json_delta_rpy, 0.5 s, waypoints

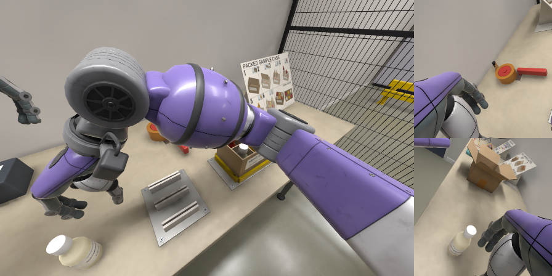R 316 172 165, 0 0 -100, -14 99 0, 47, tips 15 16 124, 23 77 125, 6 78 125, -10 40 66. L 397 281 288, 0 -1 -100, -99 13 0, 47, tips 15 -16 124, 23 -78 126, 6 -77 126, -10 -40 66. Base. Head -7 41. Camera 182 -11 420, 75 -10 -66, -13 -99 0

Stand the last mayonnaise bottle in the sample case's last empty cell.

{"right": {"position": {"x": -39.8, "y": 72.6, "z": -6.5}, "rotation": {"roll": 0.2, "pitch": -0.2, "yaw": 14.7}, "thumb": {"thumb_x": -0.1, "thumb_y": 0.1, "thumb_z": 0.0}, "index": {"index_x": 0.0, "index_y": 0.1, "index_z": 0.0}, "middle": {"middle_x": 0.0, "middle_y": 0.1, "middle_z": 0.0}, "ring": {"ring_x": -0.1, "ring_y": 0.8, "ring_z": -0.8}}, "left": {"position": {"x": 1.7, "y": 7.8, "z": 2.8}, "rotation": {"roll": 0.7, "pitch": 0.1, "yaw": 1.0}, "grip": 0.48, "thumb": {"thumb_x": 0.1, "thumb_y": -0.2, "thumb_z": 0.0}, "middle": {"middle_x": -0.5, "middle_y": 0.8, "middle_z": -0.1}, "ring": {"ring_x": 0.0, "ring_y": -0.1, "ring_z": -0.2}}, "base": {"forward": 0.0, "left": -0.2, "turn_left": 0.0}}
